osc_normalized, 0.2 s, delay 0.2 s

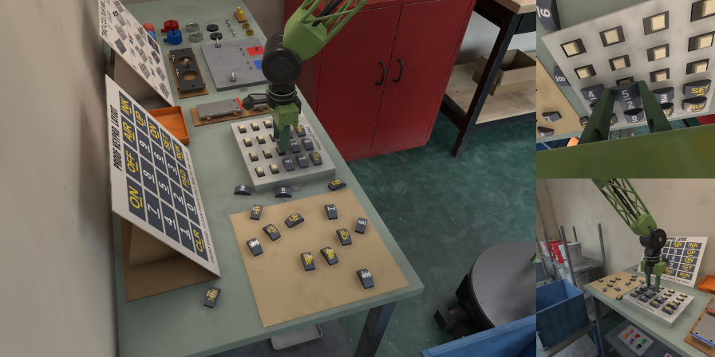R 933 -158 909, 0 0 -100, 20 -98 0, 40. Base. Camera 1039 675 1613, -6 -71 -70, -100 9 0

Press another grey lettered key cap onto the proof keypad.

[0.004, -0.001, -0.047, 0.000, 0.000, 0.000, 0.43, 0.000, 0.000, 0.000]
